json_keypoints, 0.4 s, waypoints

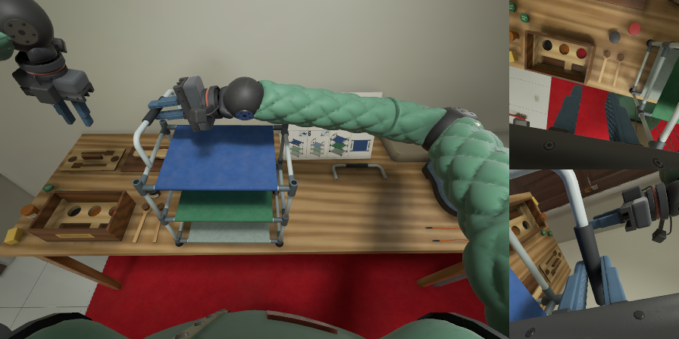R 563 227 1255, 7 98 -18, 10 18 98, 17. L 560 424 1230, 5 15 -99, -1 -99 -15, 30. Base. Head 0 50. Camera 136 3 1559, 63 0 -77, 0 -100 0
{"right": {"points": [553.9, 109.2, 1277.3, 560.8, 223.5, 1236.9, 564.4, 230.1, 1273.5]}, "left": {"points": [554.7, 405.8, 1348.6, 560.1, 399.6, 1226.3, 560.4, 448.9, 1234.0]}, "base": [0.0, 0.0, 0.000], "head": [0.000, 0.879]}

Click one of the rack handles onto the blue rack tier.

{"right": {"points": [538.9, 147.9, 1254.8, 539.3, 266.5, 1234.0, 539.3, 268.3, 1253.9]}, "left": {"points": [554.7, 405.6, 1348.9, 560.1, 399.3, 1226.6, 560.4, 448.7, 1234.3]}, "base": [0.0, -0.1, 0.000], "head": [-0.002, 0.879]}
